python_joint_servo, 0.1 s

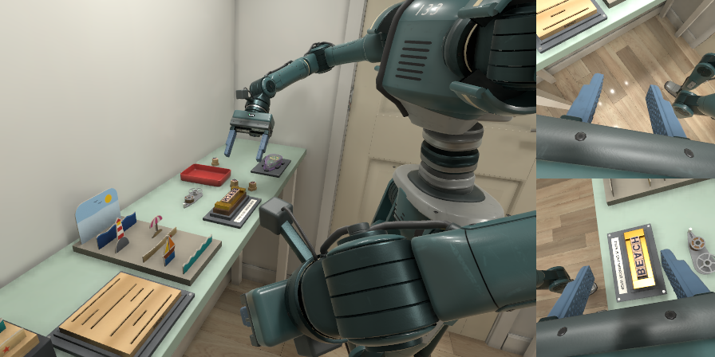R joints 68 59 -91 110 97 -36 145, 443 -130 147, 20 66 -72, 96 -29 -1, 80. L joints 80 94 -110 105 -47 43 -84, 364 379 135, 29 -60 -74, -90 -44 0, 52. Torso joints 490. Base. Camera 381 667 438, -1 -91 -41, -100 -1 5
right.servo_j([1.185, 1.037, -1.585, 1.916, 1.688, -0.631, 2.537])
right.gripper.move(0.080)
left.servo_j([1.397, 1.646, -1.926, 1.826, -0.829, 0.759, -1.463])
left.gripper.move(0.052)
torso.move(0.490)
base.move(0.000, 0.000, 0.000)

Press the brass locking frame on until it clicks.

right.servo_j([1.176, 1.032, -1.600, 1.900, 1.687, -0.609, 2.515])
right.gripper.move(0.070)
left.servo_j([1.396, 1.644, -1.928, 1.825, -0.827, 0.757, -1.466])
